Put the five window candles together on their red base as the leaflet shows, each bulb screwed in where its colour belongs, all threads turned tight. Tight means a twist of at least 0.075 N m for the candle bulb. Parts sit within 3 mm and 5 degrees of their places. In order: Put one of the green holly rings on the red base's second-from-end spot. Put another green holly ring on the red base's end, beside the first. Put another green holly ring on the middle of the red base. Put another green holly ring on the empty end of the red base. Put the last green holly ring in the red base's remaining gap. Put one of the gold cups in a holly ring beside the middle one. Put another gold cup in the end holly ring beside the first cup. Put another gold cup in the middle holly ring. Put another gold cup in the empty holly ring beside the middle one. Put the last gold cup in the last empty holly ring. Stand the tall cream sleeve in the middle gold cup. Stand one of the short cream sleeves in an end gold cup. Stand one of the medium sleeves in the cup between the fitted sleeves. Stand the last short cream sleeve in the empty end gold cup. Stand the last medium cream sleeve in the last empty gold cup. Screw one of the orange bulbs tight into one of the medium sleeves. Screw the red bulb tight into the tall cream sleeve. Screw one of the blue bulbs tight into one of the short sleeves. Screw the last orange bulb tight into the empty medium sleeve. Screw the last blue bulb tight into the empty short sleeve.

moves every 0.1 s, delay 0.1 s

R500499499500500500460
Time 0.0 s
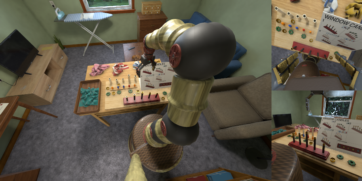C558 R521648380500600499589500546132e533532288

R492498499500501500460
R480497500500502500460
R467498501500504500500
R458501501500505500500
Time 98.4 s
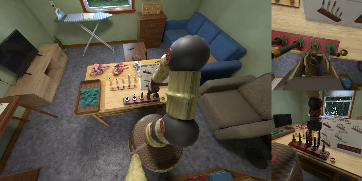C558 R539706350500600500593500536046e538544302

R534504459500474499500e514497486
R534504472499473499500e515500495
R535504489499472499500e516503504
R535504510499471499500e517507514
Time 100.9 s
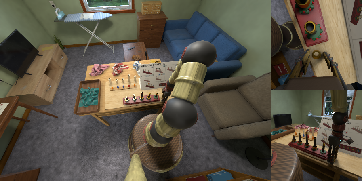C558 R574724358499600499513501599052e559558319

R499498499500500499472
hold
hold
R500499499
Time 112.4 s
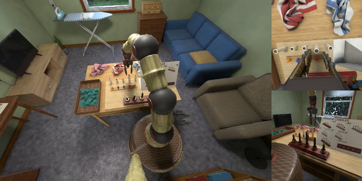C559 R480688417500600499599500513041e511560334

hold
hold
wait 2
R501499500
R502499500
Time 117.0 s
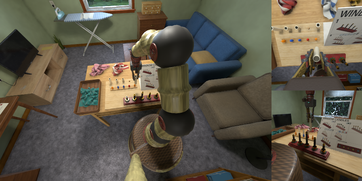C558 R501669384499600501599501513023e524539303

R525473458
R524474460
R522476464
R518481471
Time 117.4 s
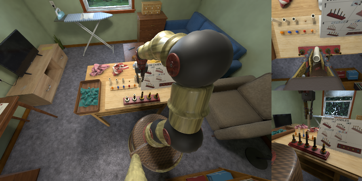C558 R510659368499600501599501513023e531533284

R514487478
R509497486
R505504493
R502505497
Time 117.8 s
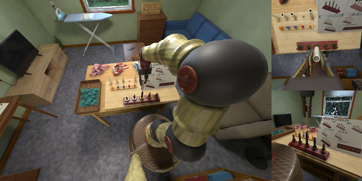C558 R515655361500600500599500513023e534531274

hold
hold
hold
hold
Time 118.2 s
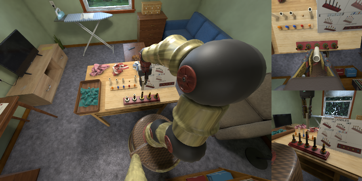C558 R515656360500600500599500513023e534531273

hold
hold
hold
hold
R502501493
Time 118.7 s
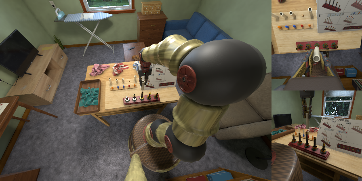C558 R515656360500600500599500513023e534531274

R503504487
R503506486
R503506490500500501500
R502507495
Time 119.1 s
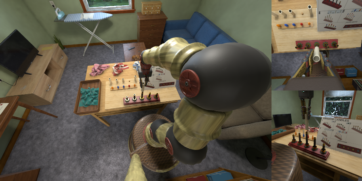C558 R515658356500600500599500513023e534531271

R501507499
R501508500
R501507500
hold
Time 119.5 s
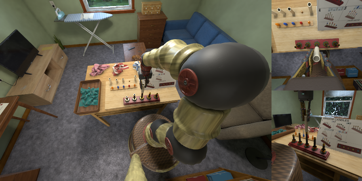C558 R516662356499600499599501513023e534532272

hold
hold
hold
R501511500
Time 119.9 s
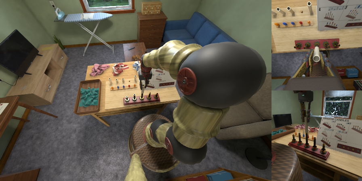C558 R516663355499600500599501513023e534532273

R501524500
R501538499
R500544499
R501546499
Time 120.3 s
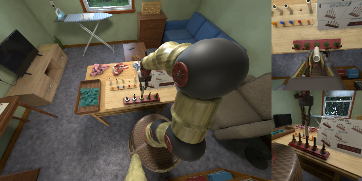C558 R516672356499600499599501513023e533533279

R501542499
R501532499
R501522499501500500513
R501510499
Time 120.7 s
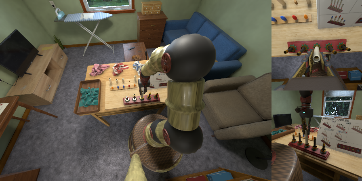C558 R516689355499600499599501513023e530538291

R501503499
hold
hold
hold
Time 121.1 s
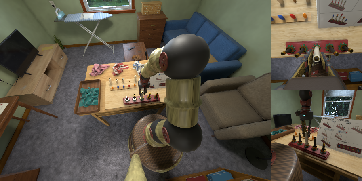C558 R516692355499600500599501513031e530539294

hold
hold
R500486499
R500473499
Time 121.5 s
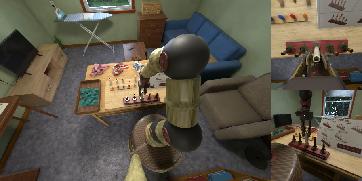C558 R516692355499600500599501513036e530539294

R499462501
R497462502500500500505
R490470508
R482483515
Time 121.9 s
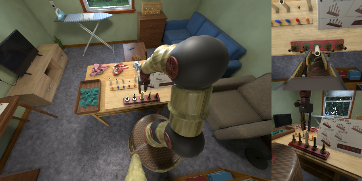C558 R515678356499600500599501513036e531535285

R473498523
R465508529
R460513532
R458514533
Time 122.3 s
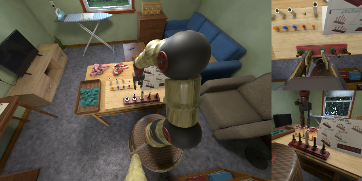C558 R503678366500600499599500513041e528537292

R457514534
R457514534
R457514534
R457515534
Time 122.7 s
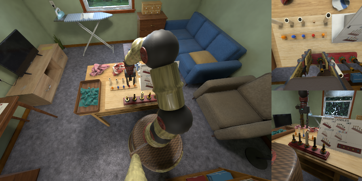C558 R485685380500600499599500513041e518544307

R457515535
R457514535
R457514535501500501500
R457515534
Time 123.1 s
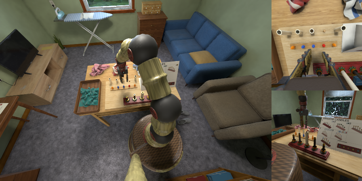C558 R468691393500600499599500513041e507553320

R457514535
R459514533
R465512529
R472511523
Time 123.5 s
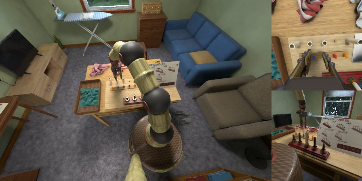C559 R451698407501600499599499513041e496566332

R482510515
R492511508
R498507503
hold
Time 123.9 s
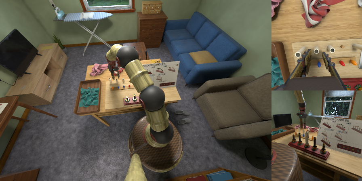C559 R444703412500600499599500513041e491575337

hold
hold
hold
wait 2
R502509499
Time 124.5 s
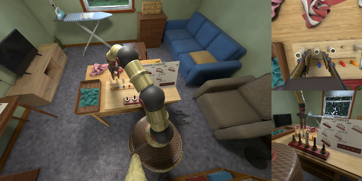C559 R444703413500600500599500513041e491575338

R502520499
R502530499
R501529500
R501526499
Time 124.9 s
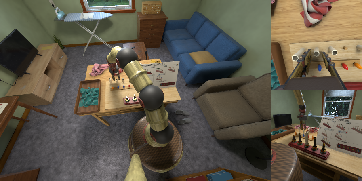C558 R444710413500600499599500513041e489579340

R501519499
R501509499
hold
hold
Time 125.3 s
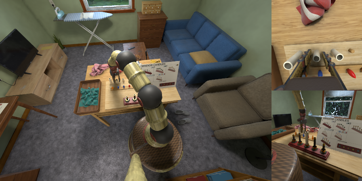C559 R444720412500600499599500513041e488584342

R501498499500500500472
hold
R501499500
hold
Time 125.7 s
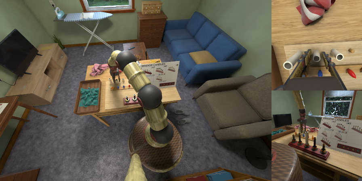C559 R444719412500600499599500513041e488584342

hold
hold
hold
hold
